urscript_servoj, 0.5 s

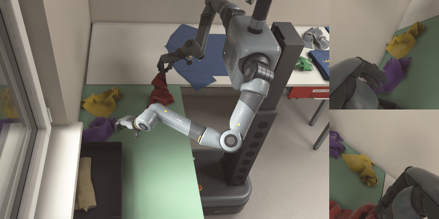R joints 9 85 -65 142 -16 -63 102, 407 -220 960, 20 -1 -98, 97 -9 20, 0, tips 14 41 123, 23 45 123, 6 54 125, -13 48 121. L joints 22 47 -30 100 61 -53 -14, 602 199 936, 7 -6 -100, -70 70 -9, 68, tips 17 -4 124, 27 -89 125, 6 -89 124, -16 -89 121. Torso joints 761. Base. Camera 612 1204 2133, -11 -69 -72, -99 8 8
servoj([0.1627, 1.4769, -1.1271, 2.4717, -0.2854, -1.0924, 1.7875]) # right
rq_move(255) # right
set_thumb([0.014, 0.041, 0.123]) # right
set_index([0.023, 0.045, 0.123]) # right
set_middle([0.006, 0.054, 0.125]) # right
set_ring([-0.013, 0.048, 0.121]) # right
servoj([0.3789, 0.8254, -0.5199, 1.7485, 1.0591, -0.9207, -0.2435]) # left
rq_move(74) # left
set_thumb([0.017, -0.004, 0.124]) # left
set_index([0.027, -0.089, 0.125]) # left
set_middle([0.006, -0.089, 0.124]) # left
set_ring([-0.016, -0.089, 0.121]) # left
set_torso([0.761])
set_base([0.000, 0.000, 0.0000])

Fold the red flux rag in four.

servoj([-0.0558, 1.2236, -0.7918, 2.5215, -0.3067, -1.1370, 1.4543]) # right
rq_move(254) # right
set_thumb([0.021, 0.072, 0.108]) # right
set_index([0.022, 0.031, 0.116]) # right
set_middle([0.006, 0.041, 0.119]) # right
servoj([0.3781, 0.8276, -0.5181, 1.7525, 1.0596, -0.9223, -0.2417]) # left
set_index([0.028, -0.089, 0.125]) # left
set_ring([-0.017, -0.089, 0.121]) # left
set_torso([0.760])
set_base([0.000, 0.000, -0.0002])
